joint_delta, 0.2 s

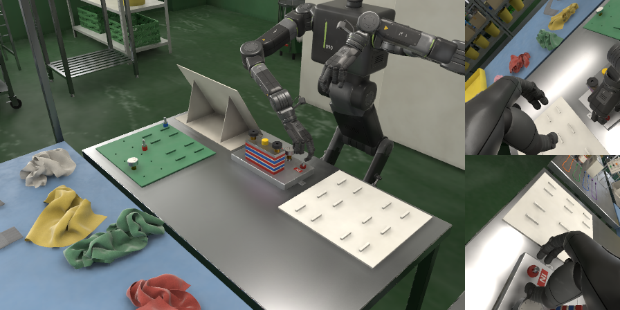R joints 72 6 -98 75 91 -41 -27, 413 139 79, 0 0 -100, 0 100 0, 43, tips 22 20 124, 24 78 125, 6 79 125, -10 40 66, -22 39 59. L joints 103 68 -78 127 80 -82 50, 398 243 386, 0 0 -100, -98 18 0, 46, tips 15 -16 124, 24 -77 125, 6 -78 125, -10 -40 66, -22 -39 59. Torso joints 380. Base. Camera 1540 1073 968, -55 -65 -52, -76 65 -2

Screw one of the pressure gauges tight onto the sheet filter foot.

R493503520463529483440501t490499500i500500500r500500500l500500500 L501497500500500499502499t500501500i500500500m500500500r500500500l500499500
